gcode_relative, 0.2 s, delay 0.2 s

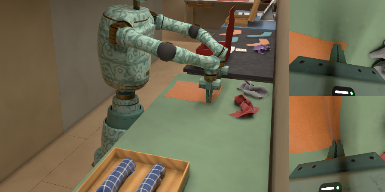R 561 -141 813, 1 0 -100, 100 0 1, 4. L 570 128 813, 1 -1 -100, 100 -2 1, 1. Base. Camera 803 -1813 1512, -32 87 -38, 94 35 0

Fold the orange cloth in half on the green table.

T1 G91 G1 X0.0 Y0.0 Z0.0 A0.1 B-0.1 C0.0 S6.8
T2 G91 G1 X-0.4 Y0.4 Z0.0 A0.1 B0.2 C0.0 S6.0
